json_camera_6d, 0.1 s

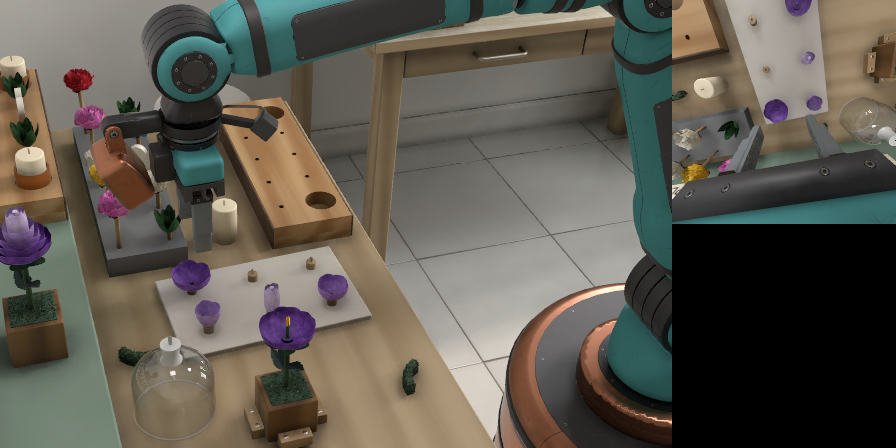R -167 1 1189, -4 81 59, 36 56 -74, 60. Camera 835, 5 -81 -59
{"arm": {"position": [-0.167, 0.001, 1.189], "rotation": [0.931, -0.184, 0.315, 0.363, 0.562, -0.743], "gripper": 0.060}}

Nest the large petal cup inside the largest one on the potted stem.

{"arm": {"position": [-0.178, 0.023, 1.224], "rotation": [0.931, -0.182, 0.316, 0.362, 0.566, -0.740], "gripper": 0.060}}
